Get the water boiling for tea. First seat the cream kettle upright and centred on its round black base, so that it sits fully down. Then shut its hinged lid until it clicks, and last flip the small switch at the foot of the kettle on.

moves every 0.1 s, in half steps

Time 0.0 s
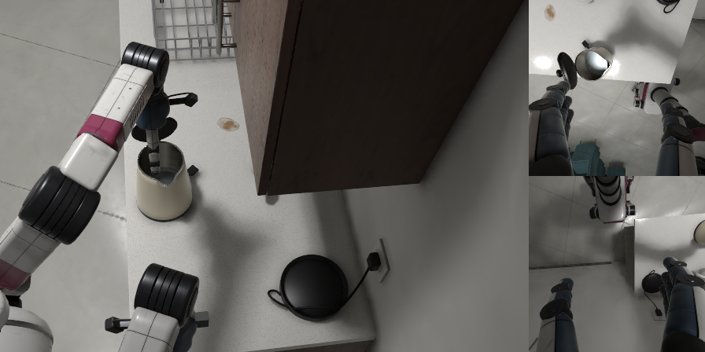C558 R485763326500600500486500599126t500425645i523574647m500574647r477574647e458724254 L465780444500600500514500401126t500576645i523426647m500426647r477426647e439723369

hold
Lt500502499i500498499m500498499r500498499
Lt500510494i500490495m500490495r500490495
Lt500519487i500480489m500480489r500480489
Lt500524482i500476484m500476484r500476484
Lt500520484i500480486m500480486r500480486
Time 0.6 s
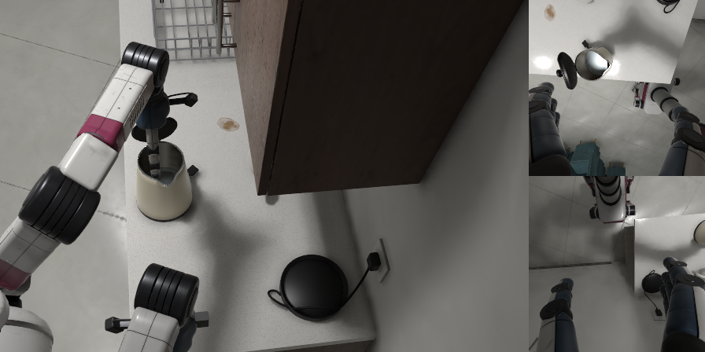C558 R485763326500600500486500599126t500425645i523574647m500574647r477574647e458724254 L465780444500600500514500401126t500593633i523406635m500406635r477406635e439723369

hold
hold
hold
L498500501t500499501i500501500m500501500r500501500
L492506509504498499500t500490509i500510506m500510506r500510506
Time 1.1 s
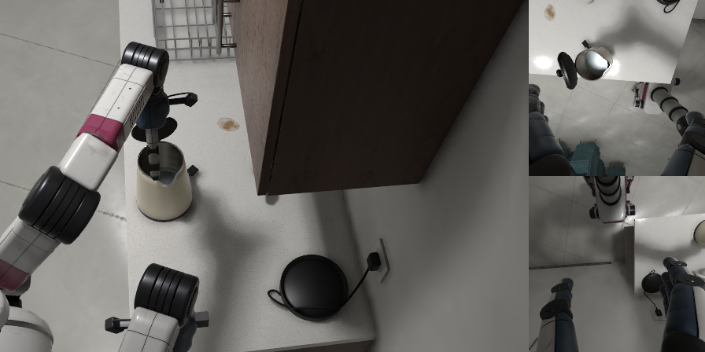C558 R485763326500600500486500599126t500425645i523574647m500574647r477574647e458724254 L465780444500600500514500401126t500602626i523399629m500399629r477399629e439723369

L482514519510496497500t500498502i500501501m500501501r500501501
L464524535519492495500t500491506i500504503m500504503r500504503
L446534551526488495500t500494505i500505503m500505503r500505503
L436542561532486496500t500495504i500504502m500504502r500504502
L431546568536486495500t500497503i500504502m500504502r500504502
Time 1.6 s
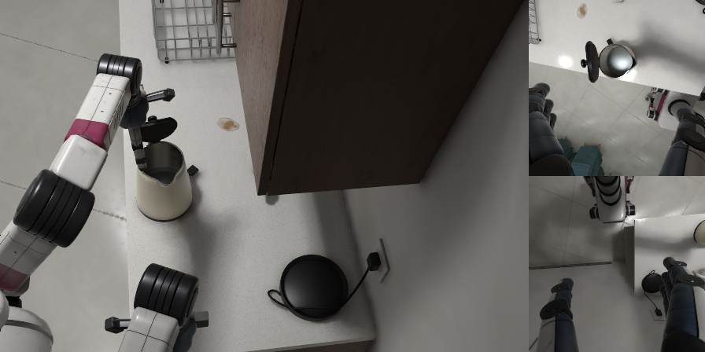C558 R485763326500600500486500599126t500425645i523574647m500574647r477574647e458724254 L452789457503598522524520405126t500593633i523406634m500406634r477406634e437722367

L429548569538486494500i500503502m500503502r500503502
L429548569538484494500t500496503i500501501m500501501r500501501
L428548570538484494500t500487507i500505503m500505503r500505503e491496522
L429550572538484494500t500498501i500499499m500499499r500499499
L429550572538484494500t500493504i500506503m500506503r500506503
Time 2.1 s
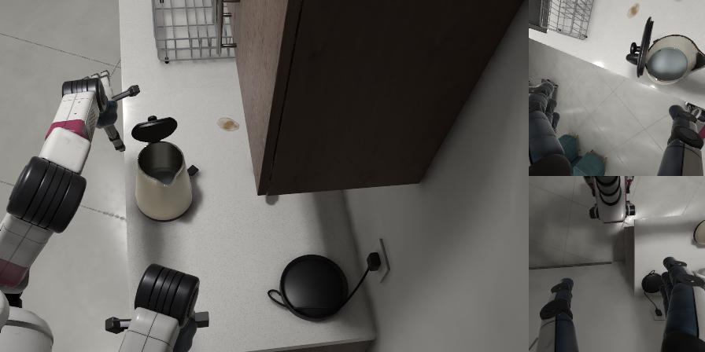C558 R485763326500600500486500599126t500425645i523574647m500574647r477574647e458724254 L435800474504586550537545419126t500585638i523410636m500410636r477410636e434720372

L428550570538484494500t500506496i500501500m500501500r500501500
L428550570538484494500i500501500m500501500r500501500
L428552567536484495500
L436548561532486493500e396504605
L446544554530488493500t500502499i500499500m500499500r500499500e442520589
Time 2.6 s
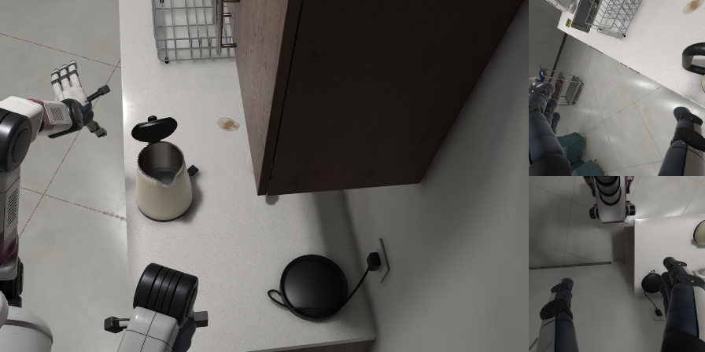C558 R484763326500600500486500599126t500425645i523574647m500574647r477574647e458724254 L415814495500564576551566445126t500590635i523411636m500411636r477411636e409716395

L465544537523492487500e475526572
L483546513514496482500e485524557
L503548488502502473500e490518536
L519548465491508469500e491510522
L529548453487512467500e495508516
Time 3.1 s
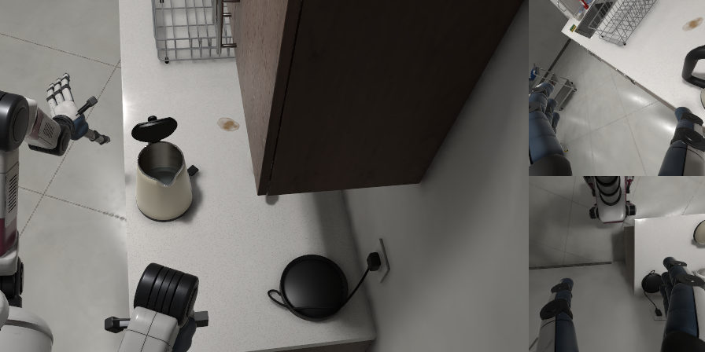C558 R485763326500600500486500599126t500425645i523574647m500574647r477574647e458725254 L414825494511559580563558448126t500592634i523410636m500410636r477410636e405721408

L533548447485512467500e493510520
L533550447483512465500e489514526
L533548447483512465500e486520534
L533548447483512465500e483526541
L534548449483512465500e484532548
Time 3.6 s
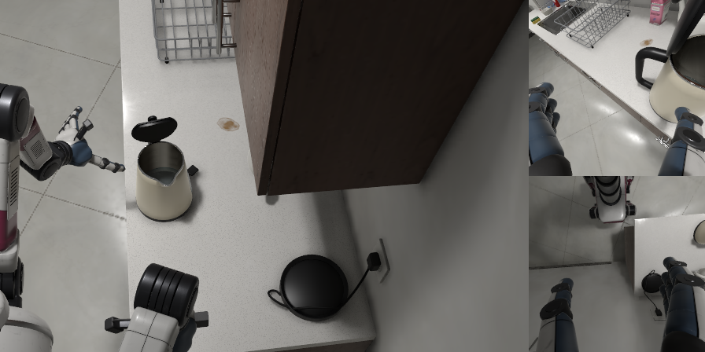C558 R485763326500600500486500599126t500425645i523574647m500574647r477574647e458724254 L424839479541562567570525434126t500592634i523410636m500410636r477410636e403726416

L534550449483514465500e488540554
L534550449483514465500e498550560
L531548451484512467500e507556558
L529546455487510470500e515560556
L525536463489508476500e515554546
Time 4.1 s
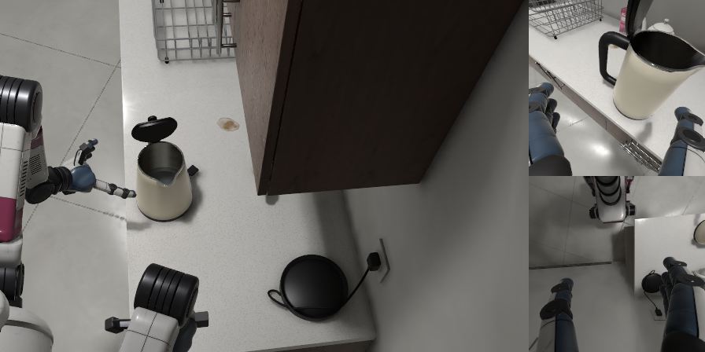C558 R485763326500600500486500599126t500425645i523574647m500574647r477574647e458725254 L433852466565554553566495425126t500592634i523410636m500410636r477410636e403739431

L516524475492506483500e510538530
L507512487496504491500e505522516
hold
hold
hold
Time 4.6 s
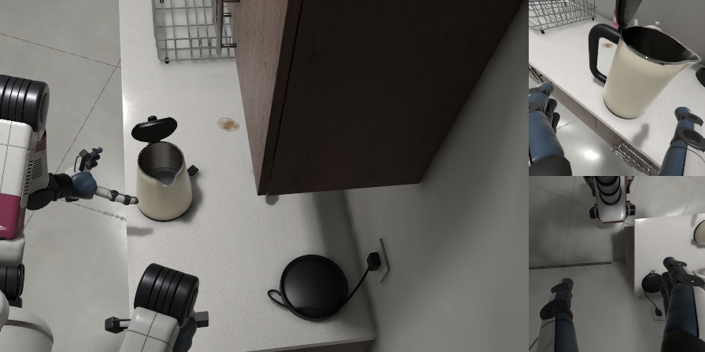C558 R485763326500600500486500599126t500425645i523574647m500574647r477574647e458724254 L435854463569552550564489424126t500592634i523410636m500410636r477410636e405745435

L514502505502506496500t500496503i500506504m500506504r500506504e514512505
L533502510506512491500e527524512
L555504513509520486500t500496503e536538518
L568506516511526482500t500496503i500505503m500505503r500505503e523544523
L569504518510526480500t500496503i500504503m500504503r500504503e505540524
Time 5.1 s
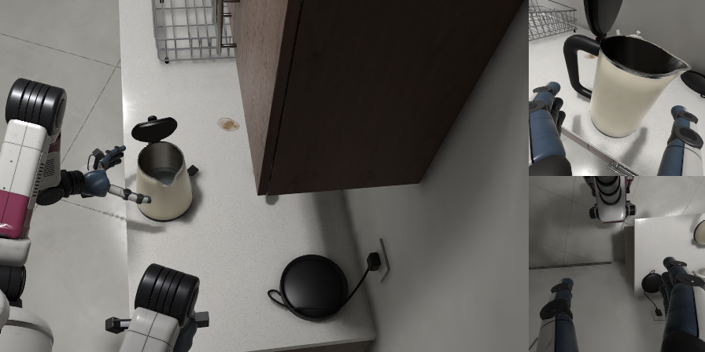C558 R485763326500600500486500599126t500425645i523574647m500574647r477574647e458724254 L447855466582540541549488414126t500587638i523417641m500417641r477417641e411751439

L563502517508526484500t500496503i500504503m500504503r500504503e495532519
L554500514504524489500t500495504i500504503m500504503r500504503
L545498513504520495500t500495503i500505503m500505503r500505503
L534496512503516498500t500493504i500506503m500506503r500506503
L523496507502512499500t500493504i500506503m500506503r500506503
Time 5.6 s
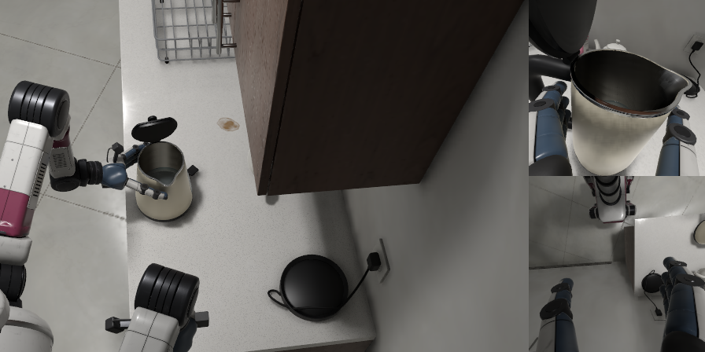C558 R485763326500600500486500599126t500425645i523574647m500574647r477574647e458724254 L460854469591532526531488406126t500581642i523423645m500423645r477423645e411757442

L511496504499506498500t500495503i500505502m500505502r500505502
L504494502t500496502i500504501m500504501r500504501
L502496499500500500500t500496501i500506500m500506500r500501500
L502498499t500501499i500505500m500505500
Li500505500m500502500
Lt500502499i500506500m500500501r500501501
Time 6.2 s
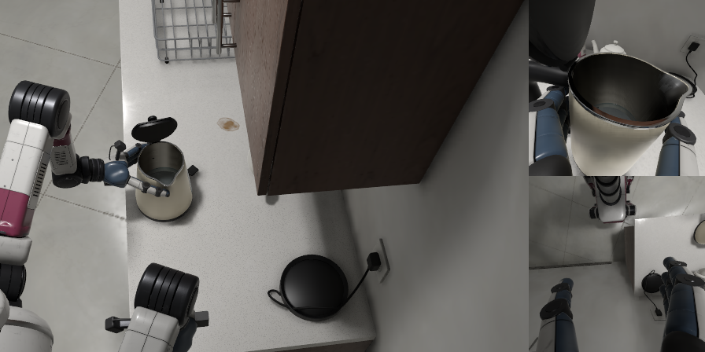C558 R485763326500600500486500599126t500425645i523574647m500574647r477574647e458725254 L461853470591532524530487405126t500578644i523432646m500429646r477426646e411756441

Li500506501
Li500506501
Li500507500
Lr500499500
Lt500498501i500501501m500499500r500499500
Lt500486505i500506502m500506502r500506502
Lt500475507i500512503m500512503r500512504
Lt500468507i500518503m500516504r500516505
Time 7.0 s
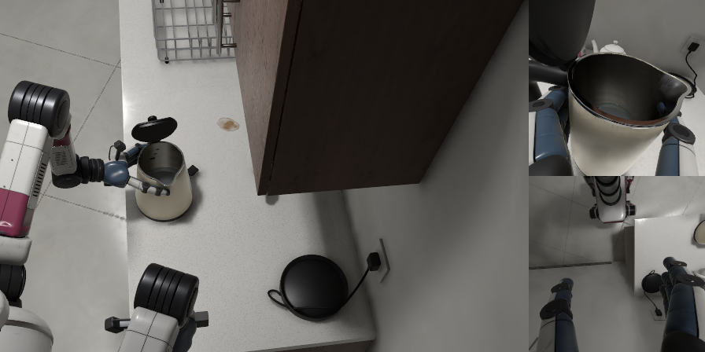C558 R485763326500600500486500599126t500425645i523574647m500574647r477574647e458725254 L461853469591532524530487405124t500571646i523435646m500430647r477426647e411756441

Lt500472506i500518503m500516504r500516505
Lt500473505i500519503m500517504r500517505
hold
L500494500
L500488500
L502474499
L503456498
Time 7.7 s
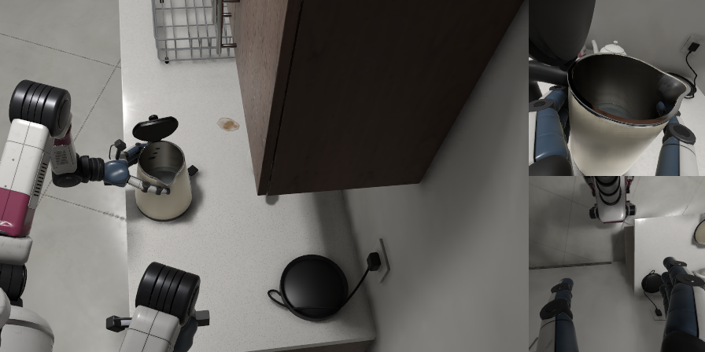C558 R485763327500600500486500599126t500425645i523574647m500574647r477574647e458725254 L461852470591533524530487405123t500570646i523436647m500430647r477427647e411755440

L513448490e524458469
L527448479502498499500e542462463
L549462465502494499500e544468462
L572476455503490500500e537478466
L584488446503490500500e535488473
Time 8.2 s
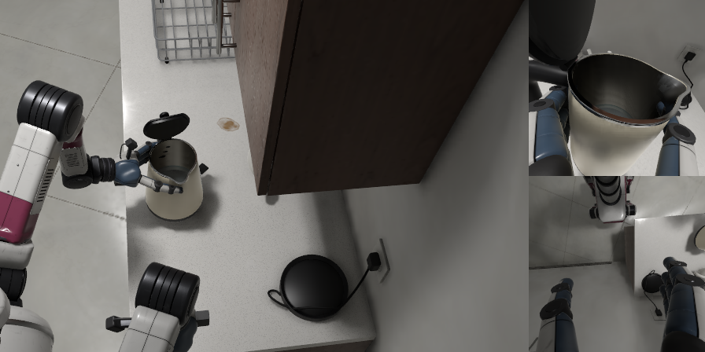C558 R485763327500600500486500599126t500425645i523574647m500574647r477574647e458724254 L472843463590533528534487407123t500570646i523436647m500430647r477427647e420745431

L591490441502490499500e539494475
L592492440502488499500e547500472
L592492440502488499500e554498466
L592492440502490499500e553504470
L594490438502490499500e553506467
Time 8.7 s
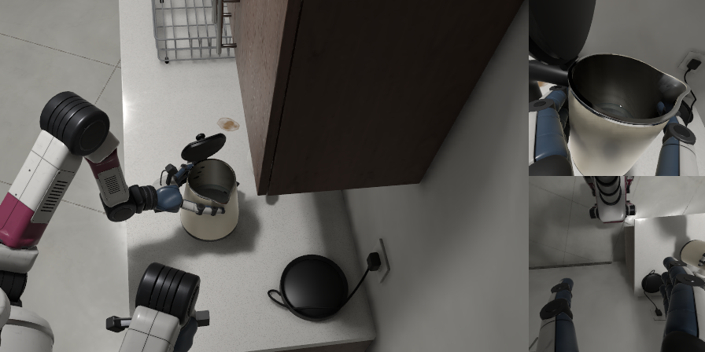C558 R485763327500600500486500599126t500425645i523574647m500574647r477574647e458724254 L497843448587532538544487411123t500570646i523436647m500430647r477427647e433745424

L592490440503490500500
L592492440503490500500t500475505i500519502m500518504r500518505
L592492440502488499500
L595490440502486499500
L593492441504482499500
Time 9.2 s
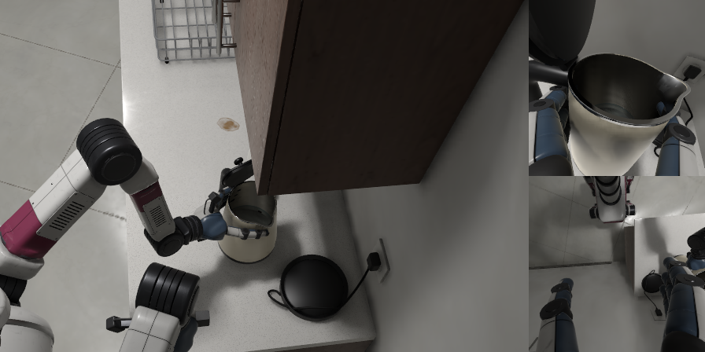C558 R485763327500600500486500599126t500425645i523574647m500574647r477574647e458724254 L519843435582533547553487416123t500570646i523436647m500430647r477427647e451747409

L592492440506480498500e573522404
L594494438508476497500
L595492440508474497500
L593492441509474498500
L593492441509474498500
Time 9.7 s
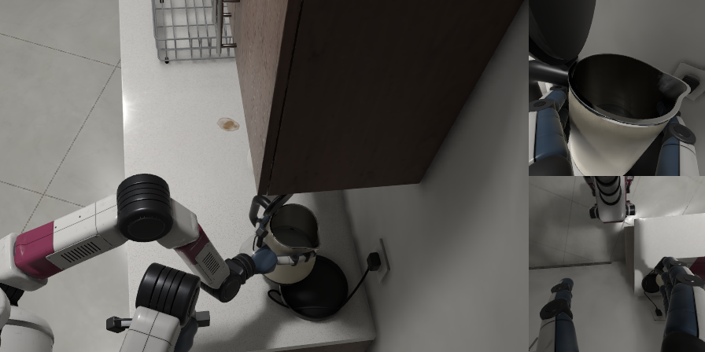C558 R485763326500600500486500599126t500425645i523574647m500574647r477574647e458724254 L547843418569529567572490431123t500570646i523436647m500430647r477427647e469757385

L587492446508476497500
L578490453506478498500
L556490468506484498500
L534488482506490498500
L515486496
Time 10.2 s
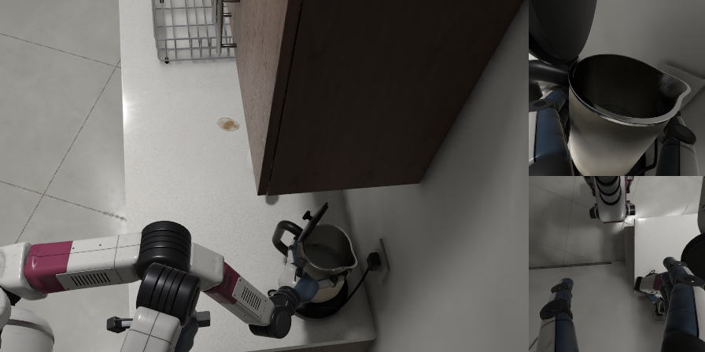C558 R485763326500600500486500599126t500425645i523574647m500574647r477574647e458724254 L565844406555527579583491445123t500571646i523436647m500430647r477427647e477773371

L504486502
hold
hold
hold
hold
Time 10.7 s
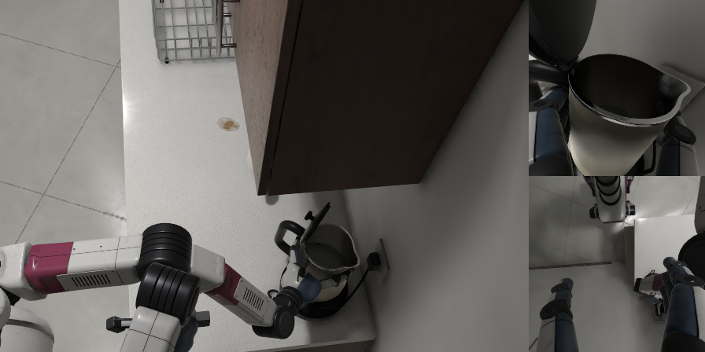C558 R485763326500600500486500599126t500425645i523574647m500574647r477574647e458724254 L566843407556526579583491445123t500571646i523436647m500430647r477427647e477773371

L497490500504500502500
L496488498
L496488498
hold
Lt500476505m500518504r500518505
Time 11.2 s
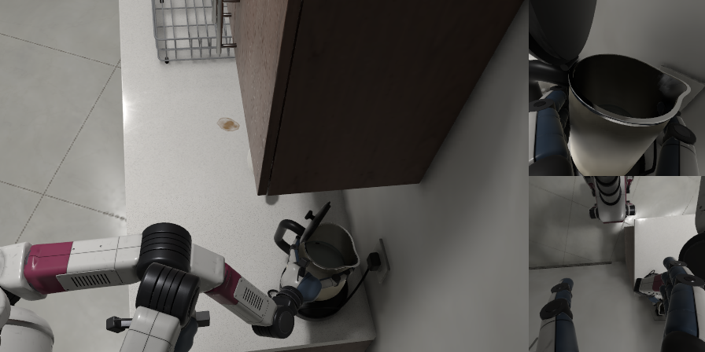C558 R485763326500600500486500599126t500425645i523574647m500574647r477574647e458724254 L566843407555525579583492445123t500571646i523436647m500430647r477427647e477773371

hold
hold
L496498495
L494504492504500499500
L494512489
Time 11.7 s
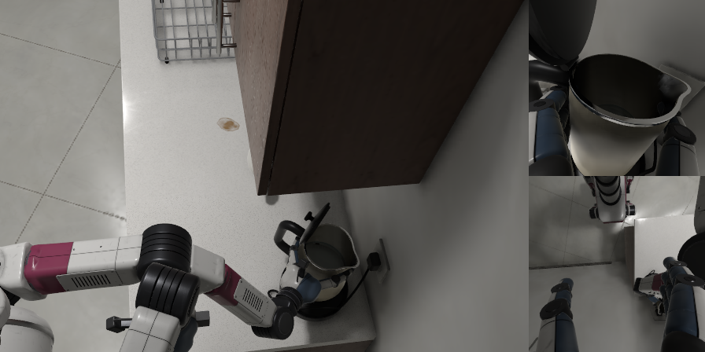C558 R485763326500600500486500599126t500425645i523574647m500574647r477574647e458724254 L565844406555525579583492445123t500571646i523436647m500431647r477427647e477774371

L493514485
L494510479503500500500
L495502474
L495496474
L494492479
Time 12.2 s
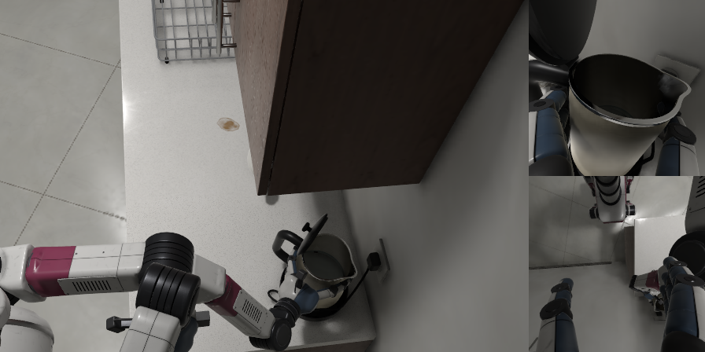C558 R485763326500600500486500599126t500425645i523574647m500574647r477574647e458724254 L565847401556524580583492445123t500571646i523436647m500431647r477427647e478776368

L496492488503500500500
hold
L498494497
hold
L497494500498500501500
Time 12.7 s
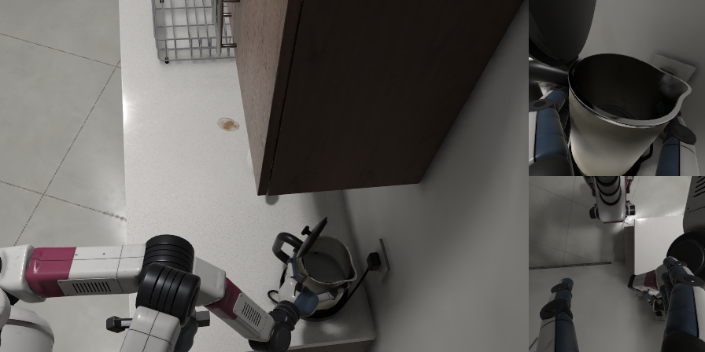C558 R485763326500600500486500599126t500425645i523574647m500574647r477574647e458724254 L564847400556523580583493444123t500571646i523437647m500431647r477427647e478777367

L498496504490500503500
L499498508484500502500
L498502507486500501500
L498504501
L498504497
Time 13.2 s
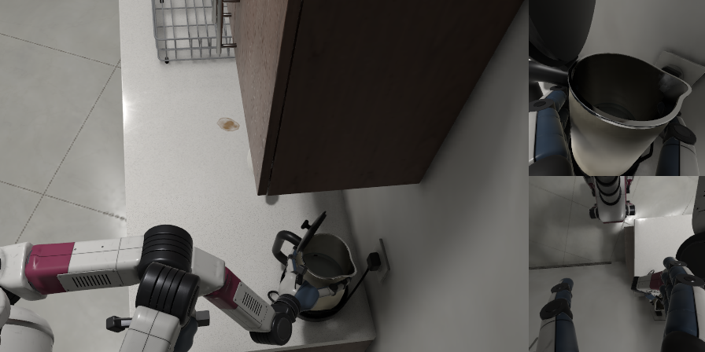C558 R485763327500600500486500599126t500425645i523574647m500574647r477574647e458724254 L565849403555531577583488445123t500571646i523436647m500431648r477427647e477775371

L498506494
hold
L497504492
L496504491500500503500
hold
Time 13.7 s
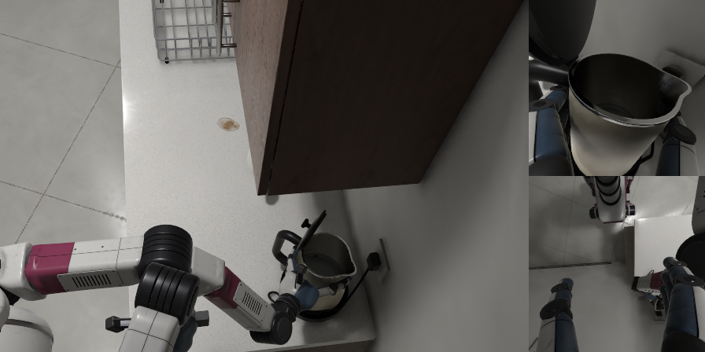C558 R485763326500600500486500599126t500425645i523574647m500574647r477574647e458724254 L565849403555531577583488445123t500571646i523437647m500431648r477427647e477775371

L497504492
L498508494498500501500t500484504i500513502m500513503r500512504
L498508497t500495501i500504501m500504501r500503501
L496506498t500501500i500499500m500499500r500499499
L497504500t500502501i500498500m500498500r500498499
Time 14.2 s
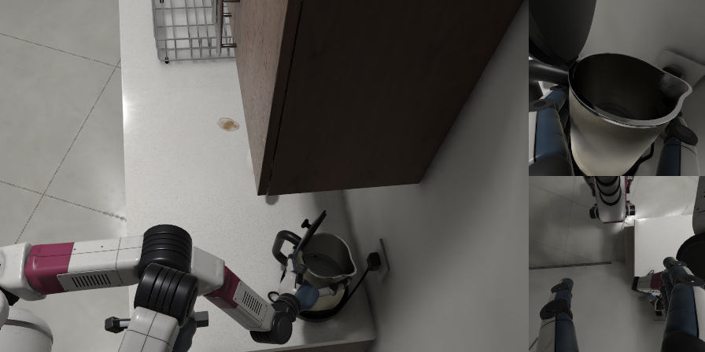C558 R485763326500600500486500599126t500425645i523574647m500574647r477574647e458724254 L565849403555532577583487446125t500573645i523436647m500430647r477427647e477775372

L497502500t500503500i500496500m500496499r500497498
L494502499t500503499i500495500m500496498r500496497
L493502498t500510494i500481494m500490495r500489494
L493502490t500511492i500481493m500491495r500492495
L491502482500502500500i500488495r500496498
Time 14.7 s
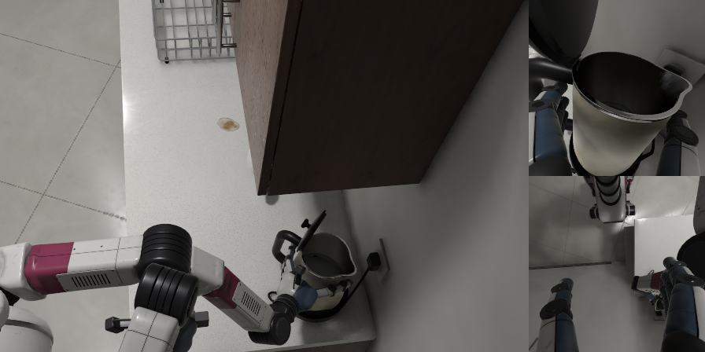C558 R485763326500600500486500599126t500425645i523574647m500574647r477574647e458724254 L564850402555532577583488446126t500582641i523420643m500421643r477418642e477774371

L485502471498504501500t500503498i500497498m500496498
L480502460497504502500i500501500
L476500448492504506500
L475498444489506509500t500499501
L479496453489506508500
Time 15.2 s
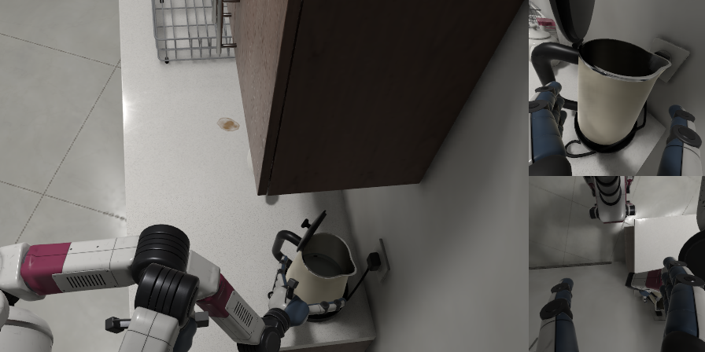C558 R485763326500600500486500599126t500425645i523574647m500574647r477574647e458724254 L558850391557538573581488443126t500585639i523417641m500417641r477418642e476769369

L486496468492504506500r500499500
L493498485
L499500496498500501500
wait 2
L500500500
hold
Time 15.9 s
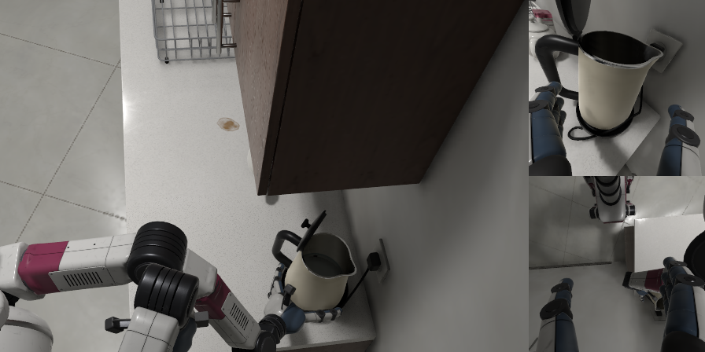C558 R485763326500600500486500599126t500425645i523574647m500574647r477574647e458724254 L556849386557543570580488442126t500585639i523417641m500417641r477417642e475766368

L502502499
L502504499
hold
hold
hold
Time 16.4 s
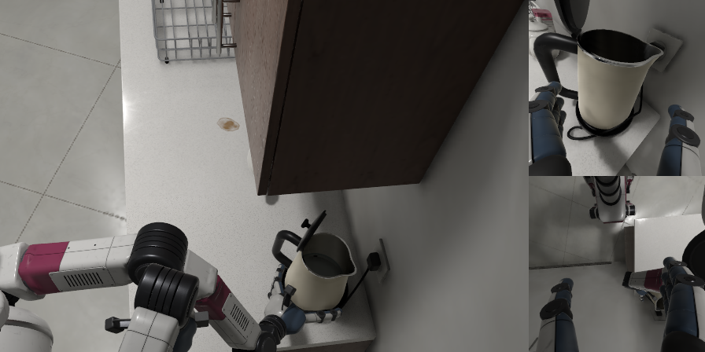C558 R485763326500600500486500599126t500425645i523574647m500574647r477574647e458724254 L557850386557543570580488442126t500585639i523417641m500417641r477417642e475766368

L496486505503504500500t500495503i500505503m500506503r500508504e494484495
L490468510507510502500
L482442519513516500500i500505503m500506503
L476418528517522499500t500496503i500505503m500504503r500505503
L481404532520526500500t500497502i500504503m500503502
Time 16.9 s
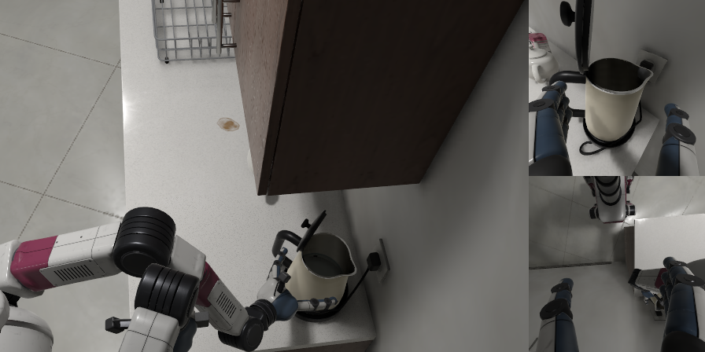C558 R485763326500600500486500599126t500425645i523574647m500574647r477574647e458724254 L553836391567536565571495430126t500580643i523423645m500423645r477425646e469755369

L493402530521528501500t500496502i500504502m500503502r500502501
L505412524520524500500i500502501r500502501
L517426515517520499500t500492503i500505501m500505502r500505501
L529456498510514500500t500499500i500501500m500502500r500501500
L536484485504510499500t500495502i500503501m500504501r500503501
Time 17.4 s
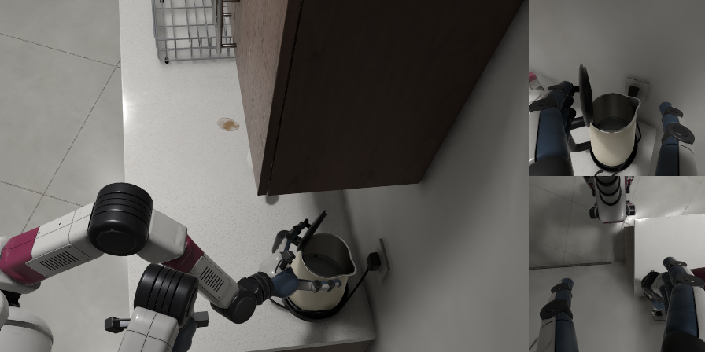C558 R484763326500600500486500599126t500425645i523574647m500574647r477574647e458724254 L557817394578527556557506418126t500574645i523428647m500428647r477429647e460741373

L539500472500510500500t500502499i500498499m500498499r500497499
L537508469500514500500t500502500i500498500
L532518466500520500500
L528526464498526501500t500501500i500499500m500499500
L523532470498526501500
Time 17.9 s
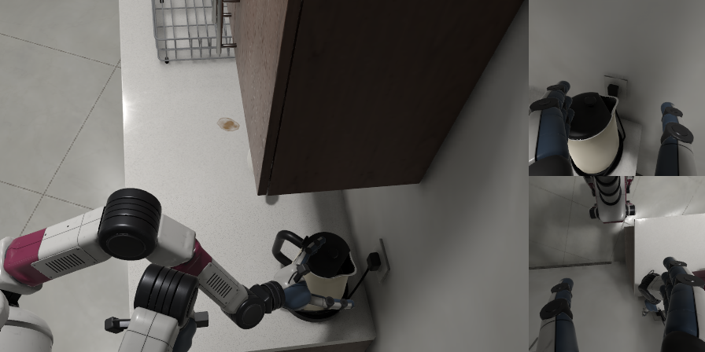C558 R485763326500600500486500599126t500425645i523574647m500574647r477574647e458724254 L565821386585528544545506411126t500576645i523426647m500426646r477427647e464746374

L514534479498522501500
L506532488498514501500
L502526496500506500500
L500520500
L500512500
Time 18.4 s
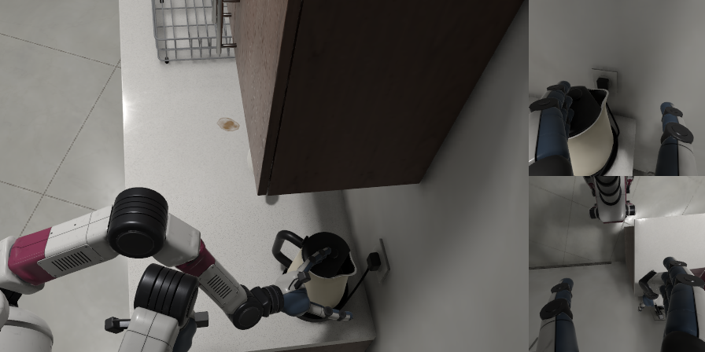C558 R485763326500600500486500599126t500425645i523574647m500574647r477574647e458724254 L567828382590528535535506406126t500576645i523426647m500426647r477426646e466751377

L500508500
hold
hold
L500500510
L499492518
L498478537
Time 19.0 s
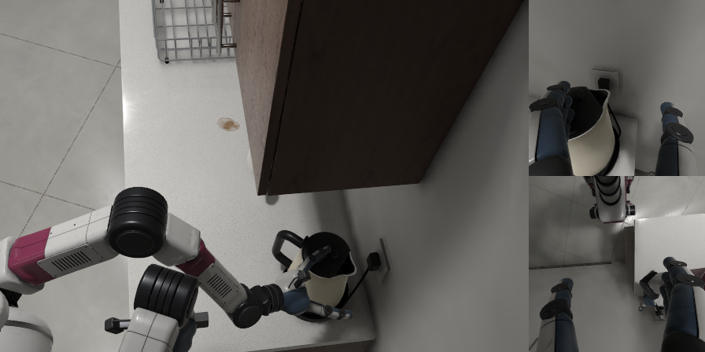C558 R485763326500600500486500599126t500425645i523574647m500574647r477574647e458724254 L567827384589528535535507406126t500576645i523426647m500426647r477427647e466750378

L496466554
L496468574500502503500
L498476590501504504500e474486558
L501490603502506503500e475498569
L501500610502508503500
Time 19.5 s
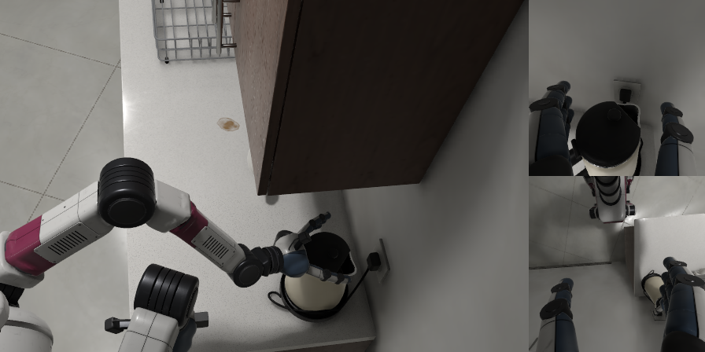C558 R485763326500600500486500599126t500425645i523574647m500574647r477574647e458725254 L567821404590530533532508406126t500576645i523426647m500426647r477426647e460746392

L500506616502508506500
L500508616502506506500
L501510613504506505500
L500516606504508505500
L494532590502508506500
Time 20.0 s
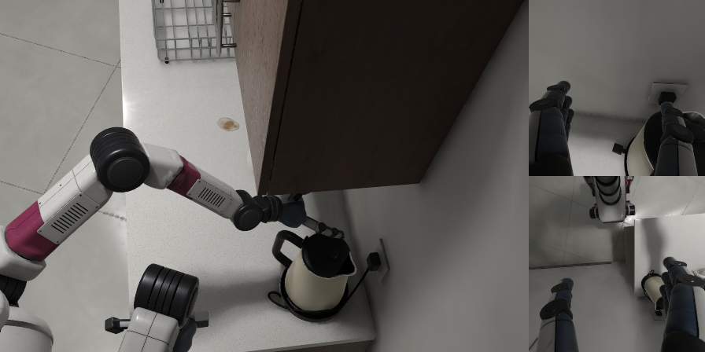C558 R485763326500600500486500599126t500425645i523574647m500574647r477574647e458724254 L567824434590534527525512404126t500576645i523426647m500426647r477426647e453754414

L489552574502508506500
L482576552504508505500
L477594535504508505500
L474604525504508505500
L473604523503508508500
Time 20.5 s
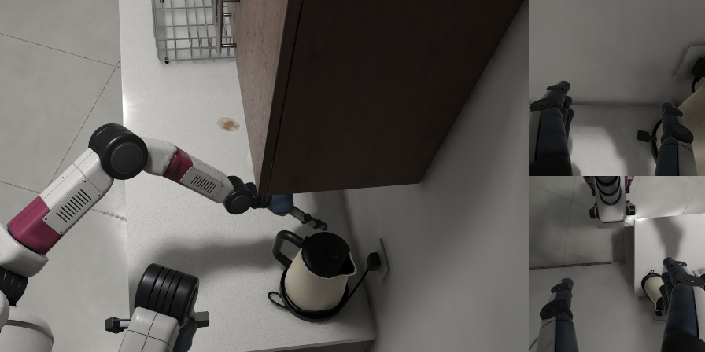C558 R485763326500600500486500599126t500425645i523574647m500574647r477574647e458724254 L562845447590538522517516403126t500576645i523426647m500426647r477426647e449772428

L475596519502508506500
L478584517501506504500e496558518
L484560512502504503500e498544511
L492536506502504503500e499526506
L495516504
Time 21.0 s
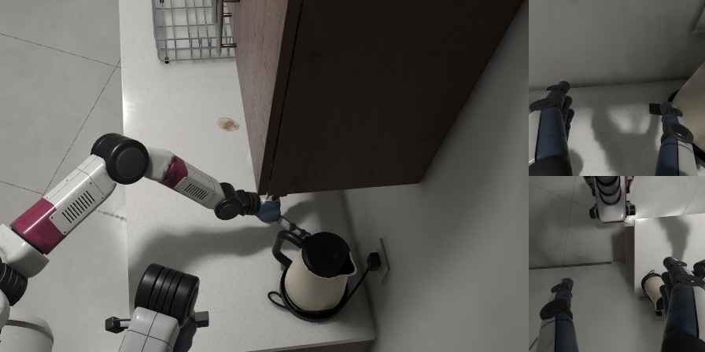C558 R485763326500600500486500599126t500425645i523574647m500574647r477574647e458725254 L557864451589541518511518402126t500576645i523426647m500426647r477426647e448785433

hold
hold
hold
hold
L514510502
L525520503499500498500
